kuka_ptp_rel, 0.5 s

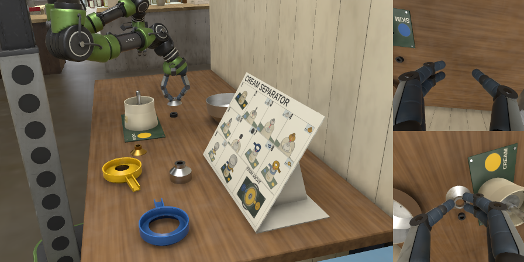R joints -26 -16 108 -28 -68 -127, 381 -122 129, -6 3 -100, -93 37 7, 15, tips 0 -16 144, 12 16 146, -12 17 146. L joints 6 -10 119 -38 -94 -115, 401 321 232, 0 0 -100, 19 98 0, 50, tips 0 34 145, 12 -32 147, -12 -32 147. Torso joints 814. Base. Camera -115 -1362 545, 39 84 -39, 90 -44 -4

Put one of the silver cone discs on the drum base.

R: PTP_REL {A1 -19.93, A2 -4.52, A3 12.46, A4 -0.57, A5 -8.66, A6 -0.44}
R: GRIP(0.5)
R: SET_thumb({thumb_x 0.0, thumb_y 2.7, thumb_z -1.5})
R: SET_index({index_x 0.0, index_y -2.1, index_z -0.6})
R: SET_middle({middle_x 0.0, middle_y -2.3, middle_z -1.0})
L: PTP_REL {A1 0.00, A2 0.06, A3 -0.08, A4 0.00, A5 0.00, A6 0.00}
L: GRIP(50.1)
